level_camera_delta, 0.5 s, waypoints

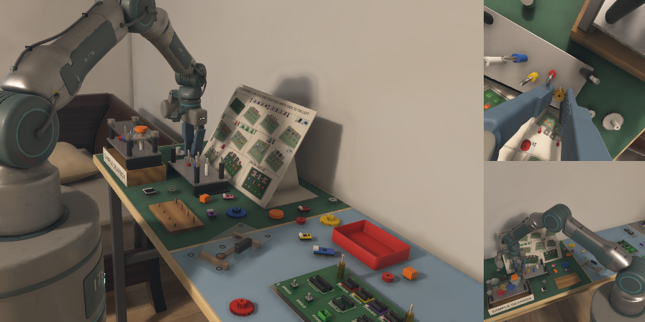R -144 492 1399, 0 100 2, -66 -2 75, 19. Base. Camera 1363, 2 35 94, 100 -5 0

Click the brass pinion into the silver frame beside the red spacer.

R500513500500500500494
